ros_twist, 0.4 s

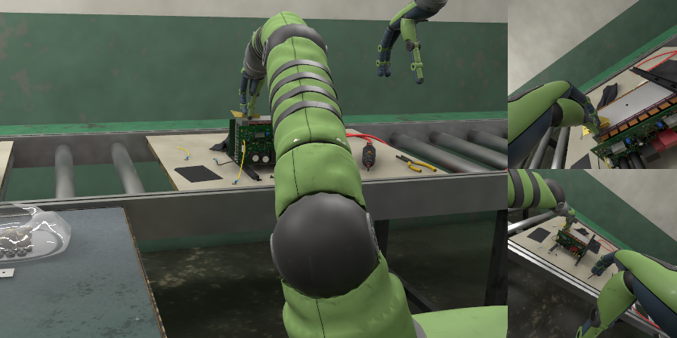R 578 -152 1042, 0 0 -100, 100 0 0, 118, tips 15 -28 141, 23 110 144, 6 110 144. L 939 60 902, 28 0 -96, -96 0 -28, 0, tips 15 -37 146, 22 -49 143, 6 -51 143. Camera -541 515 1184, 92 -29 -27, -30 -95 3

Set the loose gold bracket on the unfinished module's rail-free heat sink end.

right_twist: {linear: {x: 0.000, y: 0.000, z: 0.000}, angular: {x: 0.00, y: 0.00, z: 0.00}}
right_gripper: {position: 0.118}
right_thumb: {thumb_x: 0.000, thumb_y: 0.000, thumb_z: 0.000}
right_index: {index_x: 0.000, index_y: 0.000, index_z: 0.000}
right_middle: {middle_x: 0.000, middle_y: 0.000, middle_z: 0.000}
left_twist: {linear: {x: -0.001, y: 0.001, z: -0.026}, angular: {x: 0.00, y: 0.00, z: 0.00}}
left_gripper: {position: 0.000}
left_thumb: {thumb_x: 0.000, thumb_y: 0.000, thumb_z: 0.000}
left_index: {index_x: 0.000, index_y: 0.000, index_z: 0.000}
left_middle: {middle_x: 0.000, middle_y: 0.000, middle_z: 0.000}
